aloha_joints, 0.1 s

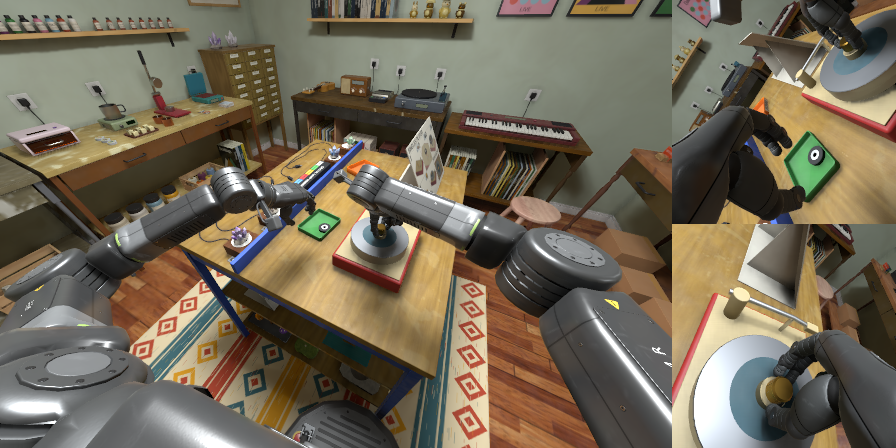R joints 84 -4 -87 66 46 -94 95, 543 71 129, 0 1 -100, 90 -44 0, 30, tips 14 24 124, 24 70 126, 6 69 125, -9 40 62, -22 40 56. L joints 35 65 -30 118 56 -57 9, 477 292 163, 31 5 -95, -83 50 -25, 44, tips 15 -17 124, 24 -77 125, 6 -76 125, -10 -40 66, -21 -39 60. Torso joints 328. Base. Camera 58 32 578, 69 25 -68, 34 -94 0
[0.619, 1.133, -0.529, 2.052, 0.978, -0.986, 0.156, 0.46, 0.015, -0.017, 0.124, 0.024, -0.077, 0.125, 0.006, -0.076, 0.125, -0.010, -0.040, 0.066, -0.021, -0.039, 0.060, 1.462, -0.073, -1.523, 1.159, 0.803, -1.634, 1.661, 0.32, 0.014, 0.024, 0.124, 0.024, 0.070, 0.126, 0.006, 0.069, 0.125, -0.009, 0.040, 0.062, -0.022, 0.040, 0.056, 0.328, 0.000, 0.000, 0.000]

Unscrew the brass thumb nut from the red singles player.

[0.619, 1.131, -0.530, 2.053, 0.976, -0.988, 0.158, 0.46, 0.015, -0.017, 0.124, 0.024, -0.076, 0.125, 0.006, -0.076, 0.125, -0.010, -0.040, 0.066, -0.021, -0.039, 0.060, 1.485, -0.222, -1.546, 0.907, 0.869, -1.772, 1.890, 0.23, 0.015, 0.029, 0.124, 0.024, 0.064, 0.125, 0.007, 0.065, 0.125, -0.009, 0.040, 0.066, -0.021, 0.039, 0.060, 0.329, 0.000, 0.000, 0.000]
